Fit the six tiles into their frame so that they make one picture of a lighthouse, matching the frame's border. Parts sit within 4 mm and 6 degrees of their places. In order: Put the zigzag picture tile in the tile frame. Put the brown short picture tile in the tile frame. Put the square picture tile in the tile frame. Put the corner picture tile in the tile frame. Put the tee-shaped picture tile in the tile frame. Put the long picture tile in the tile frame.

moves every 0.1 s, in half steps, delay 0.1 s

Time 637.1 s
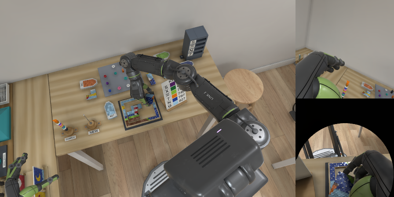C564 R494743364550587494486501401033t516514624i515579626m506545563r490543556l478542551e534684359 L412667271532554578585521451096t515512623i521394624m504394625r487393622l472396602e433719199

R487504459500464500500
R490506459500462500500
R490510459497462500500e478518475
R491512464497468500500e480524476
R496518475500480500500e484520481
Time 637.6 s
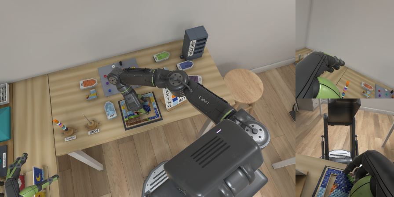C564 R490746354549587510520500402033t516514624i515579626m506545563r490543556l478542551e526684352 L412667271532554578585521451096t515512623i521394624m504394625r487393622l472396602e433719199

R500514486502488501500e490512490
hold
hold
R503498500
hold
R504498498499500502500
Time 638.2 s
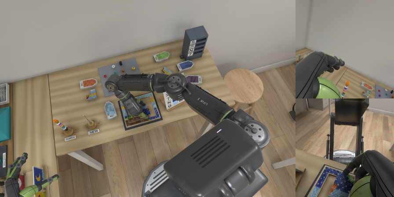C564 R489748352548587515528501404033t516514624i515579626m506545563r490543556l478542551e524687350 L412667271532554578585521451096t515512623i521394624m504394625r487393622l472396602e433718199

R508500496496500502500
R508502496t500511499
R507506497e503516500
R503508500e497518493
R503512500
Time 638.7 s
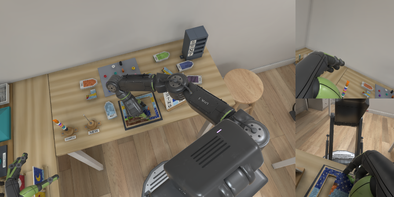C564 R490749351547587513528499404033t515514624i515579626m506545563r490543556l478542551e526689351 L412667271532554578585521451096t515512623i521394624m504394625r487393622l472396602e433719199

R503510500
R503506500
R500502500
hold
R497498500
